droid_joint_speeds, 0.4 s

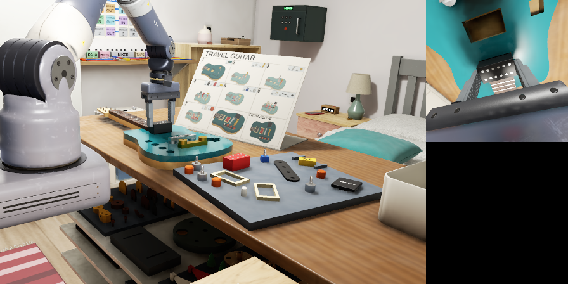R joints -32 50 77 -1 53 124, 497 258 72, 1 -1 -100, -100 2 -1, 63. Torso joints 526. Base. Camera -177 -810 354, 62 74 -26, 78 -63 4

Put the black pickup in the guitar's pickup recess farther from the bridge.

[0.00, 0.05, 0.00, 0.00, -0.05, 0.00, 0.50, 0.000, 0.000, 0.000, 0.000]
